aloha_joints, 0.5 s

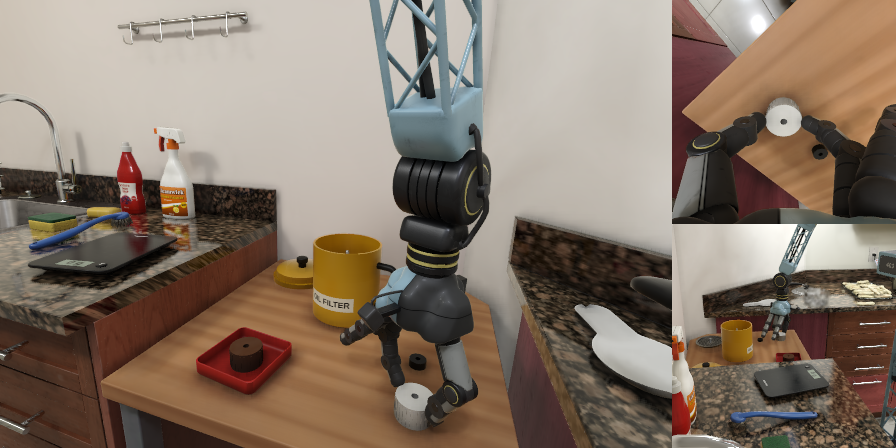R joints 83 73 15 89 -34 22 -77, 269 -645 44, 3 1 -100, 87 50 3, 47, tips 0 -36 176, 30 125 157, 0 34 178, -30 125 157. Torso joints 788. Camera -112 -523 368, 97 -2 -25, -2 -100 3
[1.457, 1.278, 0.256, 1.554, -0.598, 0.390, -1.340, 0.31, 0.000, -0.036, 0.176, 0.030, 0.125, 0.157, 0.000, 0.034, 0.178, -0.030, 0.125, 0.157, 0.788]

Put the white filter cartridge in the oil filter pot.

[1.458, 1.238, 0.263, 1.583, -0.590, 0.401, -1.335, 0.19, 0.000, -0.028, 0.174, 0.030, 0.115, 0.165, 0.000, 0.022, 0.175, -0.030, 0.114, 0.165, 0.789]
